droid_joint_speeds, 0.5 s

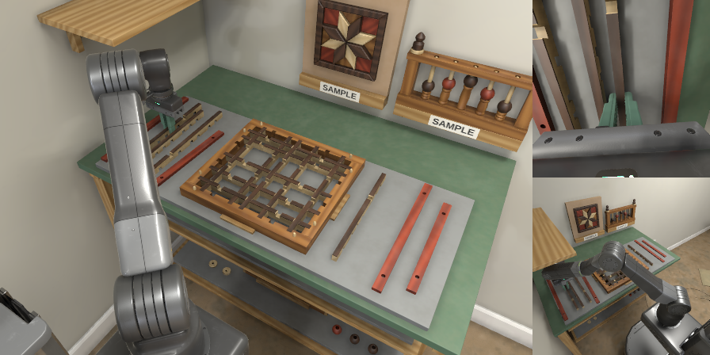R joints -46 60 47 0 73 -134, 581 444 853, 0 0 -100, 0 100 0, 11. Torso joints 395. Base. Camera -165 -384 1661, 61 39 -69, 53 -85 -1

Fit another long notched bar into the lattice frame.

[0.09, -0.23, 0.28, 0.00, -0.05, 0.27, 1.00, 0.000, 0.000, 0.000, 0.000]
